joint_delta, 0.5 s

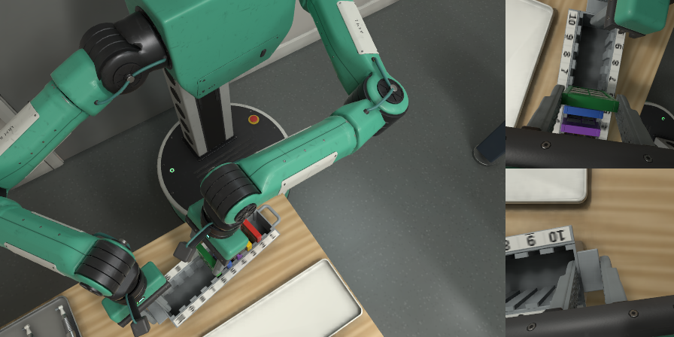R joints 5 72 0 122 -110 86 25, 489 -454 57, 33 4 -94, 10 -99 -1, 24. L joints 83 -16 -74 76 -103 85 6, 475 -315 151, 3 -35 -94, -99 -10 0, 59. Torso joints 551. Camera 670 -345 892, -35 26 -90, 59 81 0

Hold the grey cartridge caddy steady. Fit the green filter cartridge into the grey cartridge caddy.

R500500500500500500500476 L490503490502493491498490
